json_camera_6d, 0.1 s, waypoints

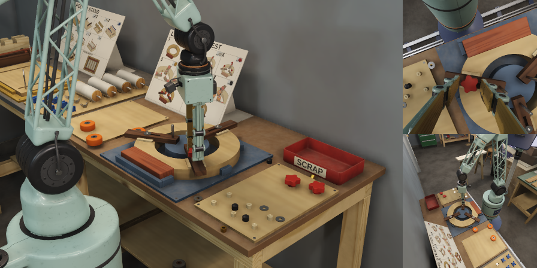R -18 40 1635, 0 90 43, -24 -42 88, 58. Camera 827, -1 -90 -43
{"arm": {"position": [-0.018, 0.040, 1.635], "rotation": [-0.972, 0.105, -0.211, -0.235, -0.416, 0.878], "gripper": 0.058}}

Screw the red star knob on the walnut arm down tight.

{"arm": {"position": [-0.018, 0.040, 1.635], "rotation": [-0.908, 0.183, -0.377, -0.419, -0.387, 0.821], "gripper": 0.058}}
